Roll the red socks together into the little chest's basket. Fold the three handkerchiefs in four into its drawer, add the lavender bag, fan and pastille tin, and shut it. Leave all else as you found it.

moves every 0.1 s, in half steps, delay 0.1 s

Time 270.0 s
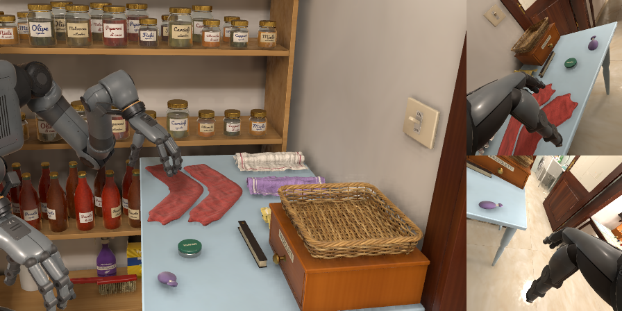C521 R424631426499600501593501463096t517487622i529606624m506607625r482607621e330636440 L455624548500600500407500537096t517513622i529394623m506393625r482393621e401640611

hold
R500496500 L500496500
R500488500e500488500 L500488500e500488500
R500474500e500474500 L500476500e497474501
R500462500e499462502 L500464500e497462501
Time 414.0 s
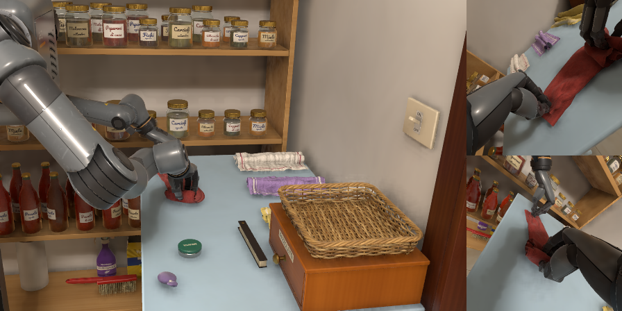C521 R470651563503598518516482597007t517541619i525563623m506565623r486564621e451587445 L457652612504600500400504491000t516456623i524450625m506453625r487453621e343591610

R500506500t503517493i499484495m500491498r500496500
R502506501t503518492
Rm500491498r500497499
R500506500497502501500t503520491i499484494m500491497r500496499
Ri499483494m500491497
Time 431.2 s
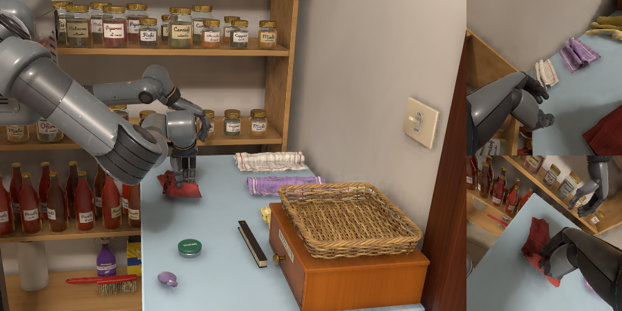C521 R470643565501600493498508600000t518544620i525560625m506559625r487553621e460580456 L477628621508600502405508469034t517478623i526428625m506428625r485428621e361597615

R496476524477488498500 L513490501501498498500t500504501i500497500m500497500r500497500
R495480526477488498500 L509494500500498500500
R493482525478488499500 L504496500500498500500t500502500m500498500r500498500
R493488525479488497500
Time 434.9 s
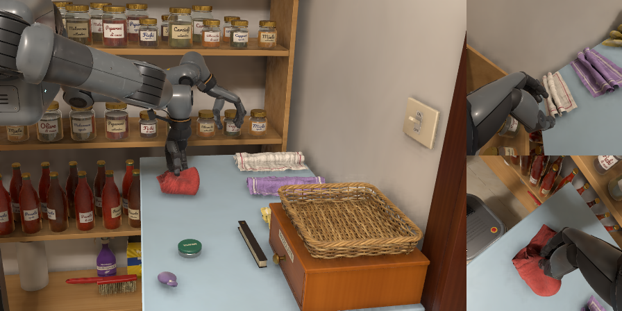C521 R465645585520582447471557577000t518544620i525559625m506559625r487552621e456561509 L504619630508600502405508470042t516483623i526425625m506424625r485424621e389594622

hold
hold
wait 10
R499500502504500502500t502519491i499483493m500491496r500501500
R498500505509500504500t500506498i499491497m500496498r500504500
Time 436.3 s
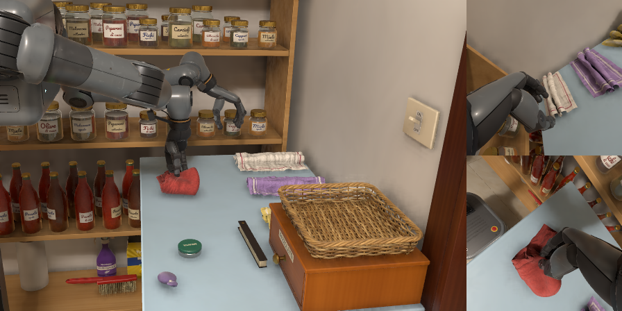C521 R465645585521582446471557576000t518544620i525559625m506559625r487552621e455562510 L504619630508600502405508470042t516483623i526425625m506424625r485424621e389594621

R497500507515500505500t499493502i500499499m500501499r499508500
R496498509517498505500t499489503i500502500m500502500r499508500
R496498509518500508500t499484503i501506500m500507500r499508500
R495500511520500509500t499489502i500504501m500504501r500504500e517498477
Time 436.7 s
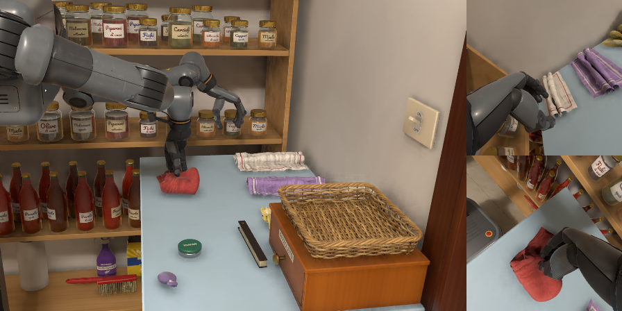C521 R464645587518587455469549581004t517538622i525559624m506559624r486559621e458563506 L504619630508600502405508470042t516483623i526425625m506424625r485424621e389594621

R496500509519500506500t500492500i501506500m500506500r499506500
R497500507517500505500t500499500i500502500m500502500r500502500
R498502505516500507500t500497500i501505500m500505500r499506500
R500500504518500508500t500499500i500502500m500502500r500502500
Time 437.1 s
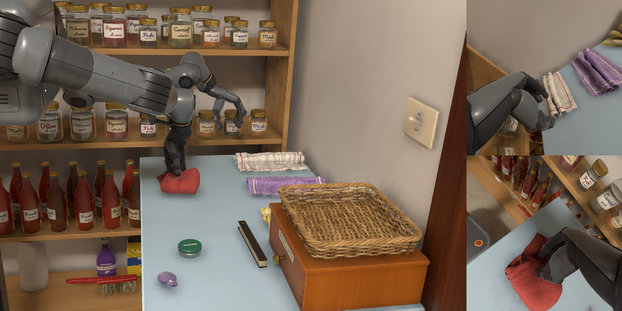C521 R463645590513593467467535587022t517527624i525565624m506565625r486565621e461563501 L504619630508600502405508470042t516483623i526425625m506424625r485424621e389594621

R498500505518500508500t500495500i501506500m500506500r499506500
R498502505517500505500t500499500i500502500m500501500r500501500
R497502507519500506500t500494500i501506500m500506500r499506500
R495502511523500508500t500498500i500501500m500502500r500502500
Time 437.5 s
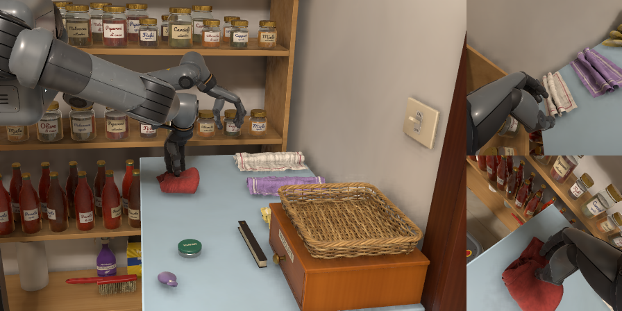C521 R463646591508598480465522591030t517524624i526570625m506570625r485570621e462566495 L504619630508600502405508470042t516483623i526425625m506424625r485424621e389594621

R497504512522500510500t500494500i501506500m500506500r499506500
R495504511520500509500t500499500i500501500m500501500r500501500
R496502509517500505500t500493500i501506500m500506500r499506500
R498502505514500504500t500493500
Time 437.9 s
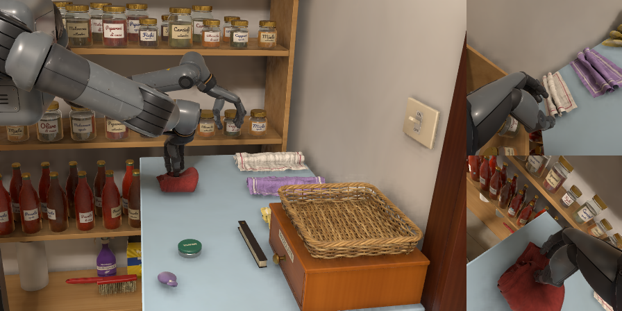C521 R461646594502600495464505593039t517519624i526575625m506575625r485575621e462570490 L504619630508600502405508470042t516483623i526425625m506424625r485424621e389594621

hold
Rt500495499
R499498502
R499496502t500499499
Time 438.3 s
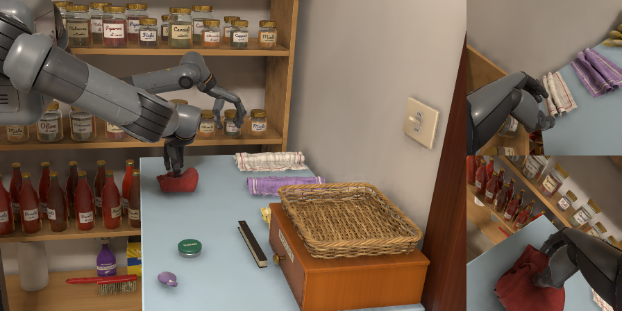C521 R461646595500600502464499593049t517513624i526578625m506579625r485579621e462572489 L504619630508600502405508470042t516483623i526425625m506424625r485424621e389594621

R500490500
R498486499t501501500
R498484499t500502501
R500482500t500503501
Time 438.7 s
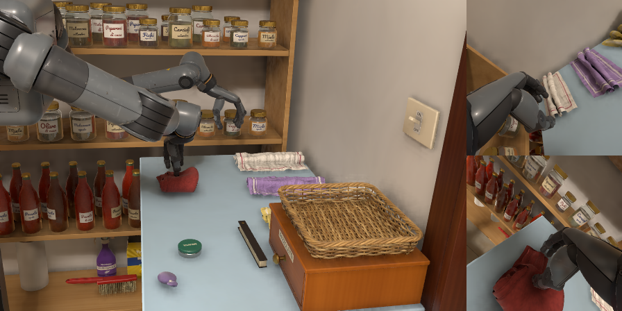C521 R461645596500600501464499593051t517512623i526579625m506579625r485579621e462571488 L504619630508600502405508470042t516483623i526425625m506424625r485424621e389594621

R502478501
R500478500
R498478499
R501480498t500499500i500501500m500501500r500501500e508486497
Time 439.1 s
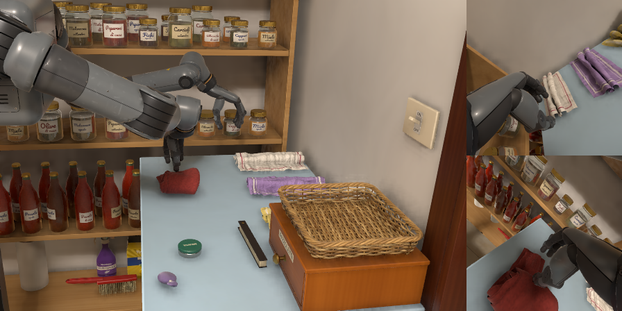C521 R461640596500600501464499593048t517514624i526579625m506579625r485579621e463570487 L504619630508600502405508470042t516483623i526425625m506424625r485424621e389594621

R501480498502500501500e509486495
R502478496i500502500m500501500
R502476490504502502500i500501500m500501500r500501500
R504476486505504502500t500499500i500501500m500501500r500502500
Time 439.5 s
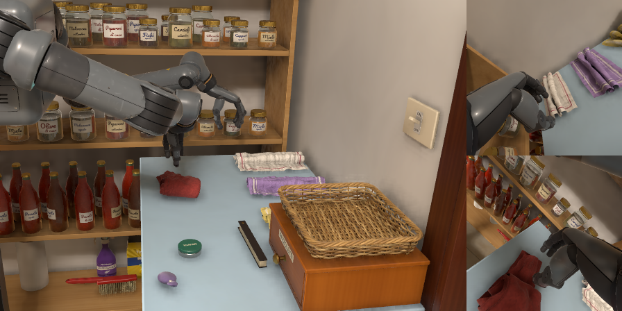C521 R461636595500600502464498593049t517514624i527579625m506580625r484580621e465567486 L504619630508600502405508470042t516483623i526425625m506424625r485424621e389594621

R505482485505504502500i500501500m500501500
R505486485505504502500t500498500i500502500m500502500r500502500
R506492481505502502500
R509498475505502502500t500497500i500502500m500502500r500502500
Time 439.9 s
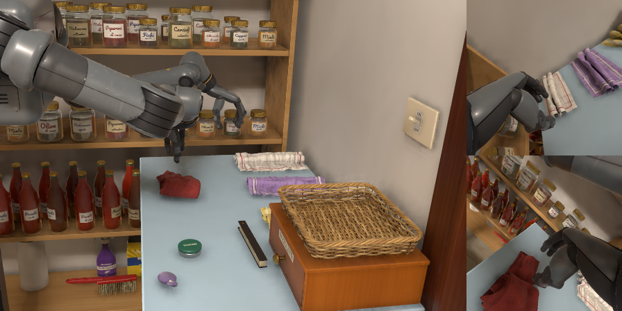C521 R462632592499600506467494594051t517513624i527581625m506581625r484581621e467567480 L504619630508600502405508470042t516483623i526425625m506424625r485424621e389594621

R511500470505502502500t500498500
R513498466505502502500t500497500i500502500m500502500r500502500
R513498462507502503500
R511498461507502503500t500498500i500502500m500502500r500502500
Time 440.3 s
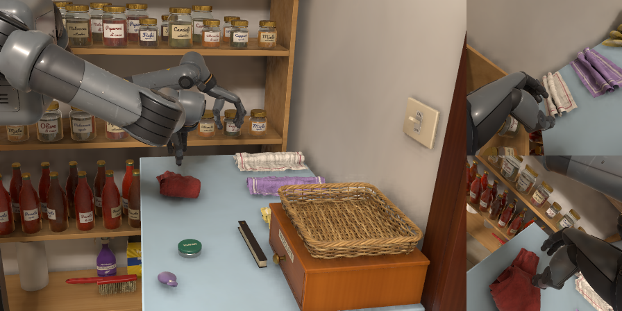C521 R464631586497599511469489594056t517510624i527583625m506583625r484583621e467568472 L504619630508600502405508470042t516483623i526425625m506424625r485424621e389594621

R513500462505502502500
R511500465504502502500t500498500i500502500m500502500r500502500
R509500469504502502500
R506500476
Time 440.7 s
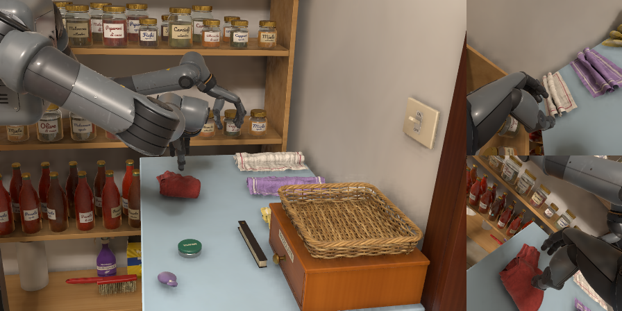C521 R467631579496599515471484594060t516509624i527585625m506585625r484585621e467569463 L504619630508600502405508470042t516483623i526425625m506424625r485424621e389594621

R504500486m500501500
hold
hold
hold
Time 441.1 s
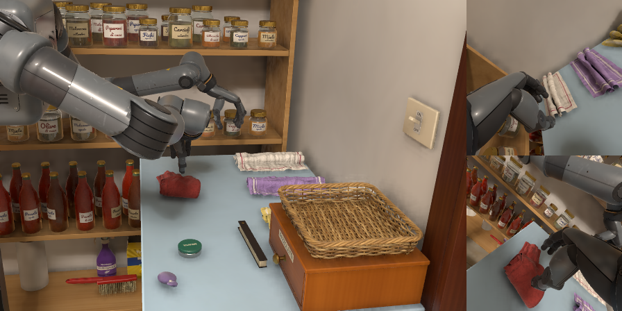C521 R468631575495599516471483594062t516508624i527586625m506586625r484586621e467569459 L504619630508600502405508470042t516483623i526425625m506424625r485424621e389594621

hold
hold
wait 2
R501504494504504500500t500502500i500498500m500499500r500498500
R501512487508510501500t501508500i500495500m500497500r500496500
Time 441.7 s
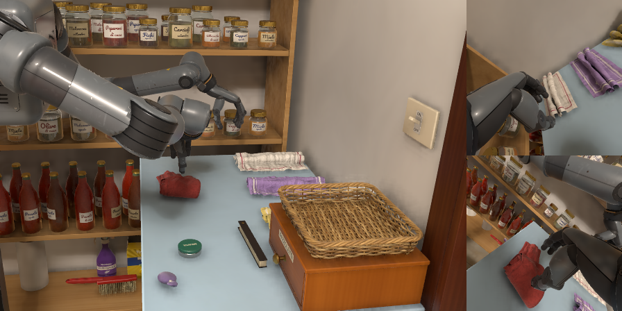C521 R468631575495599516471483594062t516507624i527586625m506586625r484586621e467569459 L504619630508600502405508470042t516483623i526425625m506424625r485424621e389594621

R500520480510514502500t500504500i500497500m500496500
R499522478510516502500t501509500i500495500r500496500
R499526478512516503500t500501500i500498500r500498500
R500528480512516503500t500502500i500498500m500499500r500496500
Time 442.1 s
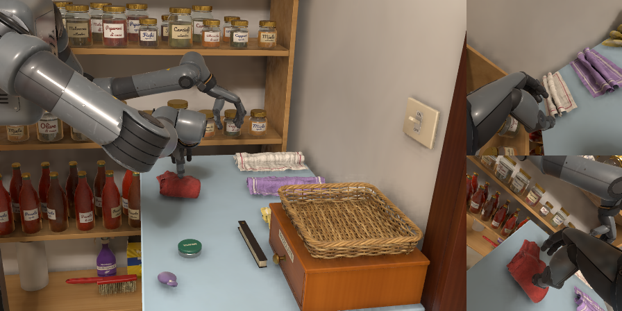C521 R468634572496597523480477595053t517513624i527582625m506583625r484582621e463574453 L504619630508600502405508470042t516483623i526425625m506424625r485424621e389594621

R503528484508514501500t500512498i499492499m500495499
R501528487506510501500t500501500i500498500m500496500
R500528496504508500500t500509499i500494500m500496500
R498528499t500494501i500502501
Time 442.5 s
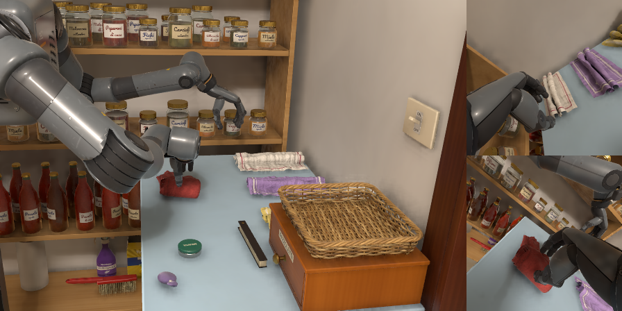C521 R468640569497595530491470595039t517521623i526575624m506579624r485579621e457580447 L504619630508600502405508470042t516483623i526425625m506424625r485424621e389594621

R498528504500502500500i500502500
R500528504500502500500
R499526506500504500500m500501500
R499524506
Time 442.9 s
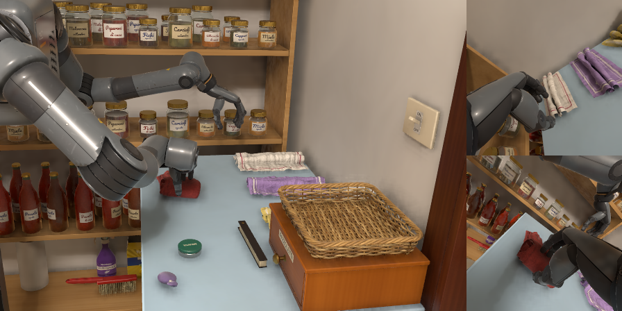C521 R468646570498595531493469595045t517516624i526577625m506577624r485578621e454584448 L504619630508600502405508470042t516483623i526425625m506424625r485424621e389594621

R498518504
R499512502
hold
hold
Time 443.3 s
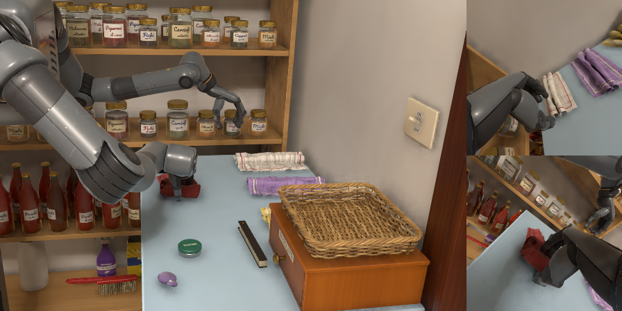C521 R468650571498595531494469595046t517516624i526578624m506578624r485578621e453586450 L504619630508600502405508470042t516483623i526425625m506424625r485424621e389594621

hold
Rt500500499
R501502503t500501499r500496500
R501502503498500499500t500507499i500497500m500498500r501494500
R500502504496500500500t501515498i499492499m500496499
R500502504496502500500t502525495i499487498m500493499
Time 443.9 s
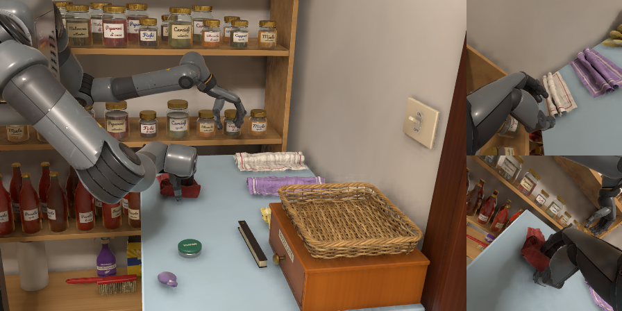C521 R468650571498595530494470595041t517519623i526576624m506577624r485574621e453586450 L504619630508600502405508470042t516483623i526425625m506424625r485424621e389594621

R500500504496500500500t500498501i500500501m500499501r500498500
R500500504496500498500t499494502i500499501m500497501r500498500
R500502504496500498500t499492503i500498501m500496501r500496500
R498502504496500500500
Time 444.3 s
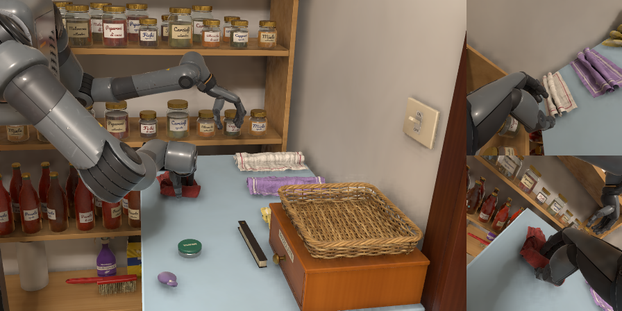C521 R468650572499596527495473596031t517525623i526571625m506573625r485571621e453587452 L504619630508600502405508470042t516483623i526425625m506424625r485424621e389594621

R500500504t500504500i500495500m500495500r500495500
R500502504496500500500t500502500i500499500m500499500r500495500
Rt501514496i499492498m500496498r500495500
R499502502t502525492i499486496m500492498r500496500
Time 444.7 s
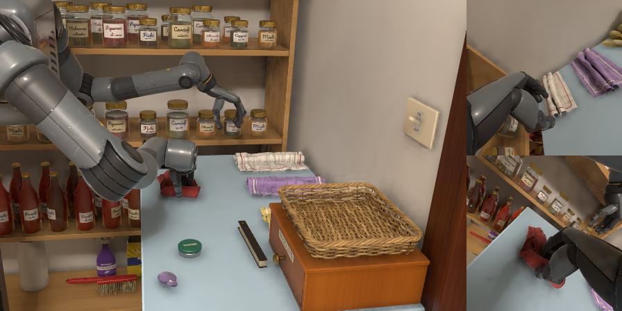C521 R468650573499597524494476597025t517527624i525567625m506569625r486565621e453587453 L504619630508600502405509470042t516483623i526425625m506424625r485424621e389594621

R499502502498500499500t503530488i499483494m500490497
Ri499486495r500498500
Rt503520491i499485495m500493498r500497500
R500504500497500501500
